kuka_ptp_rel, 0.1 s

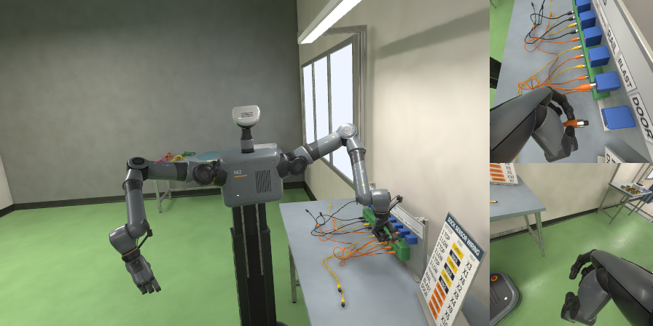R joints 14 106 -39 106 123 -47 -16, 424 -449 194, -38 17 -91, 89 34 -31, 12, tips 18 26 107, 26 66 109, 6 44 75, -13 40 67. L joints -8 117 -32 121 91 -51 -139, 365 552 168, 50 29 -82, 82 15 56, 0, tips 15 -34 107, 25 -56 109, 6 -45 64, -14 -43 57. Torso joints 811. Base. Camera 1475 -226 849, -97 14 -22, 16 98 -9

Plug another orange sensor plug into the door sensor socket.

R: PTP_REL {A1 0.00, A2 0.04, A3 0.00, A4 0.06, A5 0.00, A6 0.03, A7 0.03}
R: GRIP(12.5)
L: PTP_REL {A1 0.05, A2 -0.07, A3 0.01, A4 -0.18, A5 0.10, A6 -0.08, A7 -0.20}
L: GRIP(0.0)
L: SET_thumb({thumb_x -0.5, thumb_y 3.0, thumb_z 1.5})
L: SET_index({index_x 0.5, index_y -2.1, index_z 2.1})
